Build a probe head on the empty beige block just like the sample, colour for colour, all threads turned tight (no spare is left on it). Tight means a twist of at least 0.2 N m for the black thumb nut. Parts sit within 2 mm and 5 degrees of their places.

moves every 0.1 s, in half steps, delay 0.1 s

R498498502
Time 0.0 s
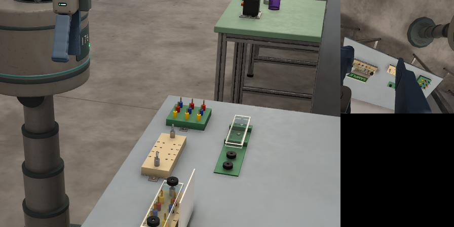C525 R442615567500600501511499599090e420477623

R498502502
R498512502e500516498
R498526502e500532500
R498540502e500544498
R498550502e503548494
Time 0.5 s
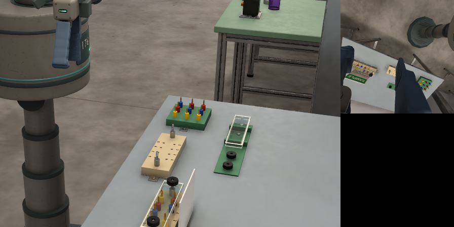C525 R442620567500600501511499599090e420480622

R498550502e503548494
R498544502e502546496
R496538502e500544498
R496540504e500544498
R498540504e502544498
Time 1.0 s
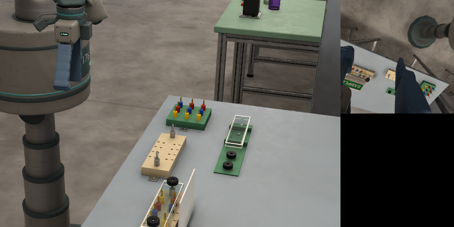C525 R442632567500600501511499599090e421492622

R498540502e502544498
R498538502e500542500
R498536502e500542500
R498528502e498538504
R498514502e497526506
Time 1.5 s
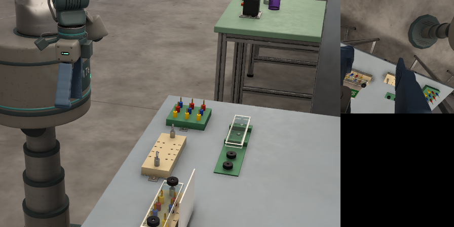C525 R442644567500600501511499599090e421504622

R498502502
hold
hold
hold
hold
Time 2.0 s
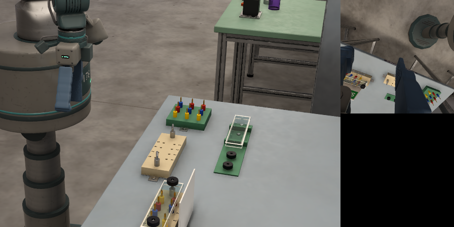C525 R442645567500600501511499599090e420507623

R514502521500512500500
R530506539500524500500
R542506553500530500500
R546508556500534498500
R546508556499536498500
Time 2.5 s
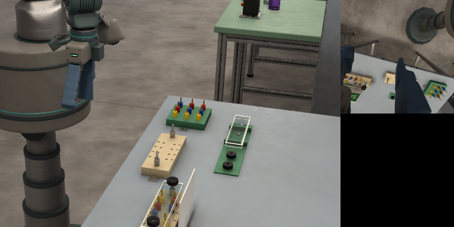C525 R449646575499600501528499596090e423506625

R546508556499536498500
R547506556499536498500
R548506557501536497500
R546508559502534499500
R545508556502534499460
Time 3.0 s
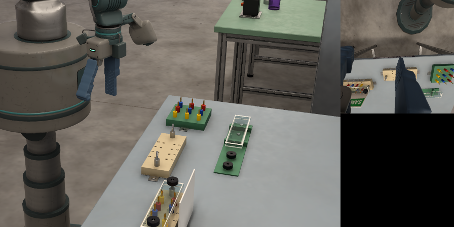C525 R462649590500600500558500581090e430505631

R547508557500536497460
R547508557500536497460
R547508558501536499460
R547508556501536498460
R547508558501534498466
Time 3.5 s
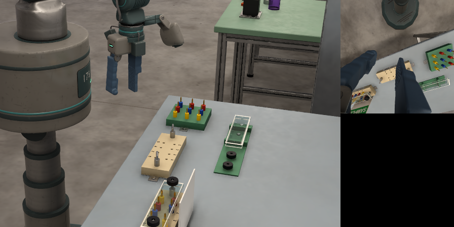C525 R475652604500600500582500557049e438506637

R547506557501534498500
R546506556501536498500
R546508557501536498500
R546508557501536498500
R547508557501536498500
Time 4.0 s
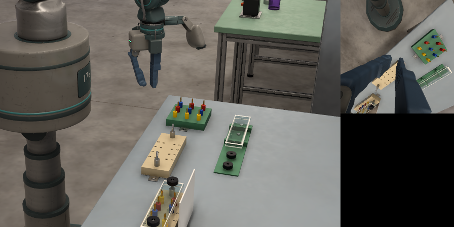C525 R488654619500600500596500528016e447507643

R548508557500534500500
R547510557500534500500
R546512556500536498500
R543516556500536498500
R543522553500536498500
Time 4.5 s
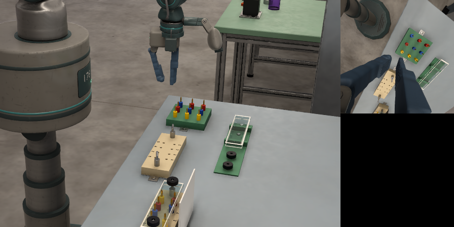C525 R500658634499600500600501495016e456510651

R540530549502532498500
R528538536502520500500
R515540523500508500500
R507524511500502498500
R501506504
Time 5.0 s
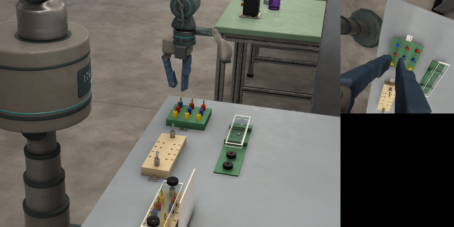C525 R509667643499600499597501475016e466517655

hold
hold
hold
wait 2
R498496501
hold
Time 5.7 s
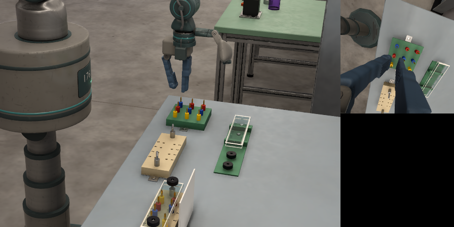C525 R509667643500600500597500475016e467518655

hold
hold
R496518499
R493540498
R493552496
R495554497
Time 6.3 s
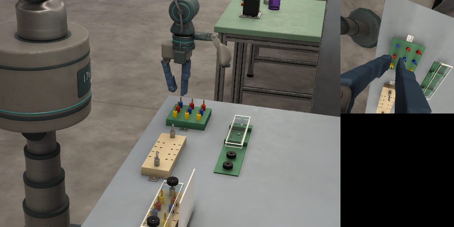C525 R508671643500600500597500475016e470521654

R494550500
R492542502
R492528502
R495514503
R494506502
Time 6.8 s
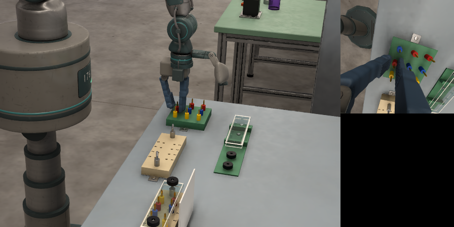C525 R507684642500600500597500475016e477529651

hold
hold
R495498503501502502493
hold
R495498503500500500500
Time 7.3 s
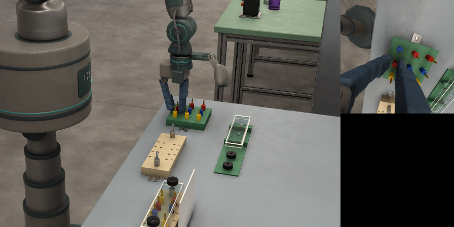C525 R507685642500600500597500475013e478530651

hold
hold
R494498502501500502497
hold
hold
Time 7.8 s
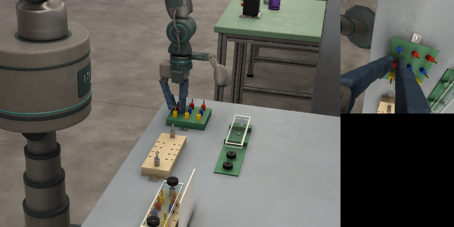C525 R507685642500600499597500475011e478530651

R497472503
R496446501
R497420497
R497414488
R495436456
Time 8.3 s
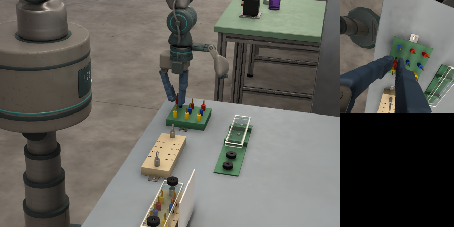C525 R507675642500600500597500475010e472523653

R490468422500500500500
R489490404
R490496399499500498500
R488498402
R488496402
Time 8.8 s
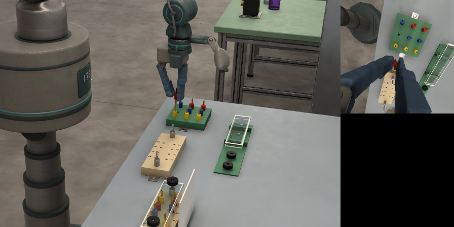C525 R505667623501600500597500475010e463519643

R486498402498502499500
R487500404
R489506408
R489516416
R491530446
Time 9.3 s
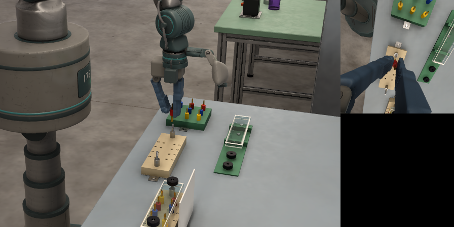C525 R503667597502600500597498474010e460523628

R496538478
R499526498
hold
hold
hold
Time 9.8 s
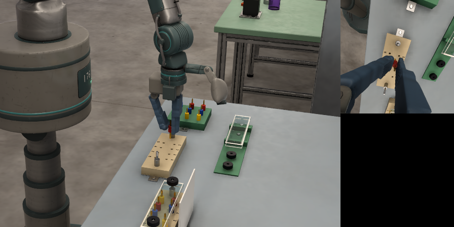C525 R502675589502600500597498474010e462530622

hold
hold
hold
R497496503
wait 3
R501500504
R503502503
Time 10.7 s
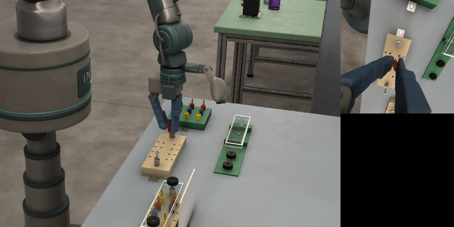C525 R502674589502600500597498474010e461529622

R505504505501498502500
R505506505
R505506505
R505506505
R505504505
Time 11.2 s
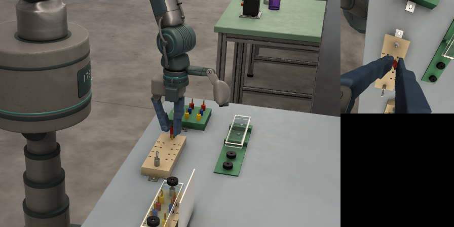C525 R503676590501600500597500475010e463531622

R505506505
R503506503
R501508502
R501508502
R499508502
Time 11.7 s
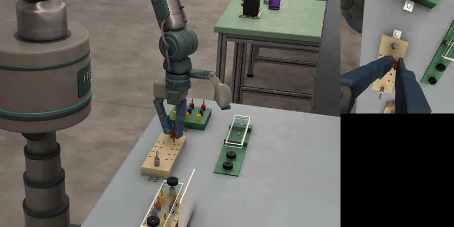C525 R505679590501600500597499475010e465533622

R499508502
R497510503
R497510503
R497508503
R497508503
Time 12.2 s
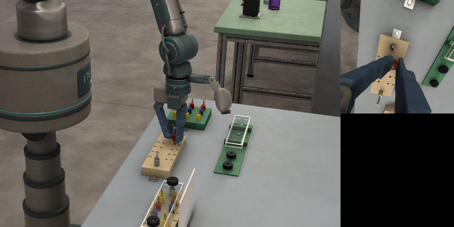C525 R505682590501600500597499475011e466535621

R497510503
R497508503
hold
hold
hold
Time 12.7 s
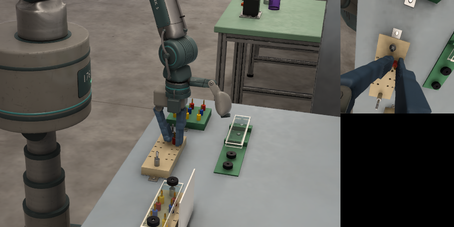C525 R505684590501600500597499475011e467537620

R497498505501500502505
hold
R497498505500500500500
hold
R497484503
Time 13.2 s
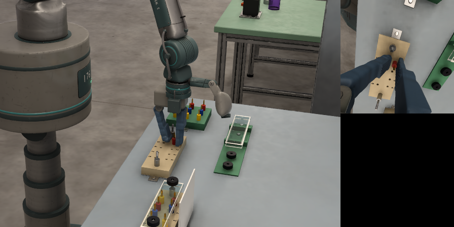C525 R505684590501600500597499475016e467537620

R498462501
R499440511
R501430527
R504444555
R507472581
